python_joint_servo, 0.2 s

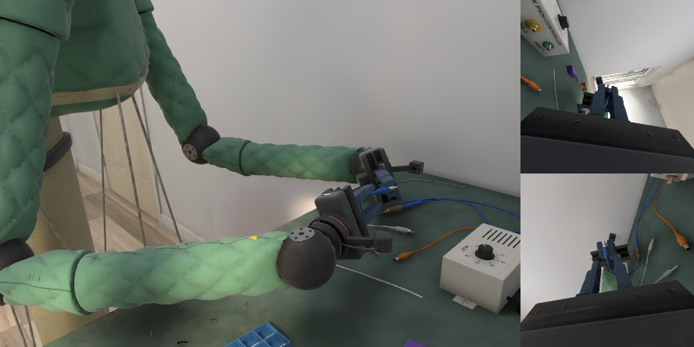R joints -19 15 21 112 -70 56 -16, 571 -387 921, 73 68 6, 29 -24 -93, 24. L joints 19 -7 -39 76 106 -62 161, 618 -367 929, -20 -96 18, -29 24 93, 10. Torso joints 834. Camera 303 -1031 1252, 11 92 -37, 99 -14 -6
right.servo_j([-0.339, 0.270, 0.366, 1.947, -1.226, 0.970, -0.272])
right.gripper.move(0.024)
left.servo_j([0.329, -0.119, -0.689, 1.332, 1.852, -1.074, 2.801])
left.gripper.move(0.010)
torso.move(0.834)

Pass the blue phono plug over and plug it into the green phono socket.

right.servo_j([-0.317, 0.267, 0.334, 1.941, -1.251, 0.946, -0.255])
left.gripper.move(0.007)
